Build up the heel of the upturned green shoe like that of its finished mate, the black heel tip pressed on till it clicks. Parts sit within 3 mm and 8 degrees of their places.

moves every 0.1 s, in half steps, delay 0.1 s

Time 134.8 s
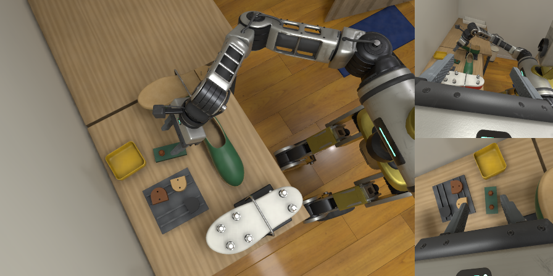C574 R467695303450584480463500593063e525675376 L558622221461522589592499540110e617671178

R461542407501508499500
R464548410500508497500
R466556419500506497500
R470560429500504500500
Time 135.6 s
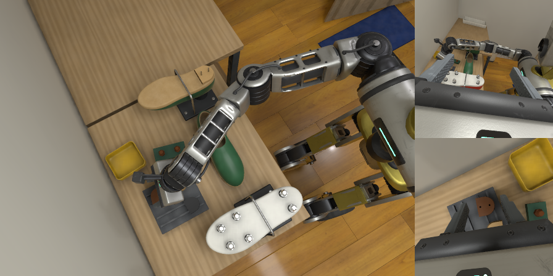C574 R455715272451586485470500595063e524678338 L558622221461522589592499540110e617671178

R499516499
R500506500
hold
hold
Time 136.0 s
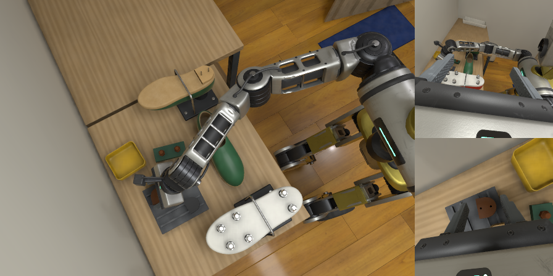C574 R455718272451586485470500595063e525680337 L558622221461522590592499540110e617671178

R500516500
R501532501
R501538501
R500530500
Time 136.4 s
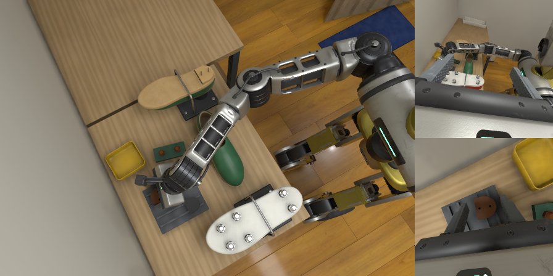C574 R455723272451586485470500595063e525682338 L558622221461522590592499540110e617671178

R500522500
R500514500
R500506500
hold
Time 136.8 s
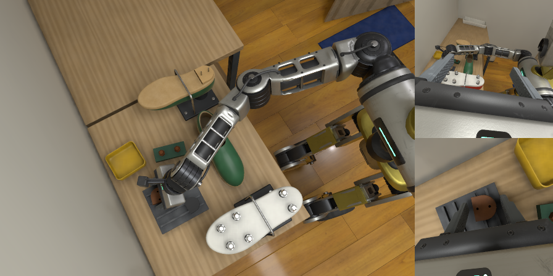C574 R455727272451586485470500595063e525684338 L558622221461522590592499540110e617671178

R500500500500500500471
hold
R500500500
hold
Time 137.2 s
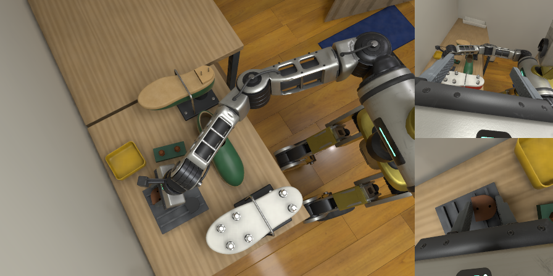C574 R455727272451586485470500595045e525684338 L558622221461522590592499540110e617671178

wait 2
R501474504
R505444511
R512422530499506499500
R520416547499512499500
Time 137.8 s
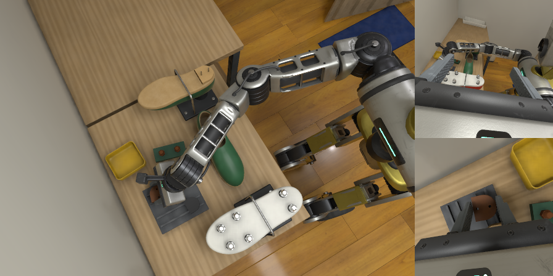C574 R456719274451586485471500596045e524682340 L558622221461522590592499540110e617671178

R527420566501522499500
R532428577501534499500
R532440583501544499500
R533450584501548499500
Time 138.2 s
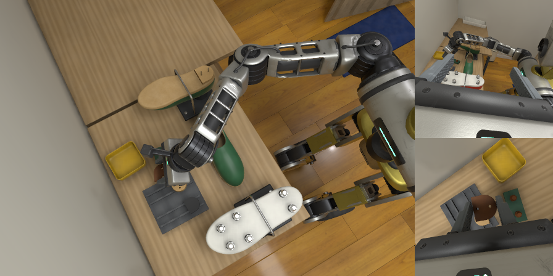C574 R462703288449586494490501599045e522675351 L558622221461522590592499540110e617671178

R535458586501552499500
R535462586500552500500
R536468587500552500500e505464545
R536472590501552499500e509446553
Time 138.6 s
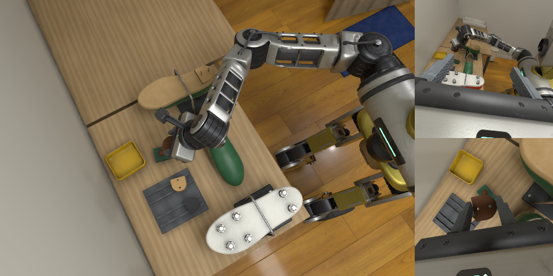C574 R469694306450586513526501597045e522672361 L558622221461522590592499540110e617671178

R538476591501552499500e514440555
R538482591501552499500e517446553
R537486594500552497500e520450550
R537488594500552497500e524454551
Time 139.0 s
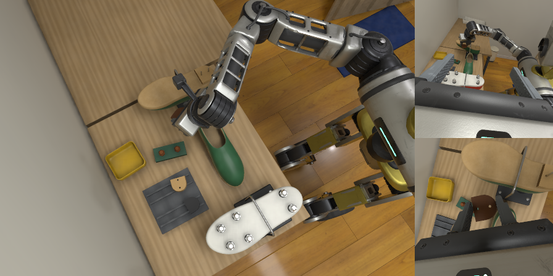C574 R477689325458585531560500580045e525660372 L558622221461522590592499540110e618671178

R540494597501550499500e530458557
R542498599500546500500e535464563
R539504593500534500500e540470565
R535510583501522499500e540482562
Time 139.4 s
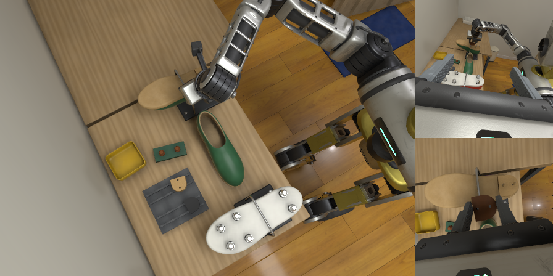C574 R486688346471586543584501554045e532651385 L558622221461522590592499540110e618671178

R528514567501512499500e536488552
R520516550499506499500e529496542
R513514531e521498527
R508510520e512498516
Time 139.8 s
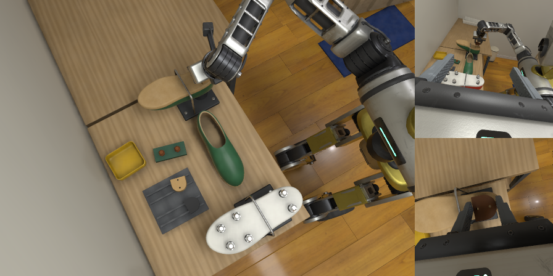C574 R491691359476586545588500548045e539649397 L558622221461522590592499540110e618671178

R504504510
hold
hold
hold
R499506499
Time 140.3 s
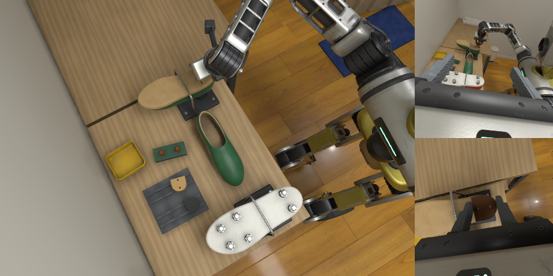C574 R492692361476586545588500548045e541649399 L558622221461522590592499540110e618671178

R499510499
R500512500
R500510500
R500512500
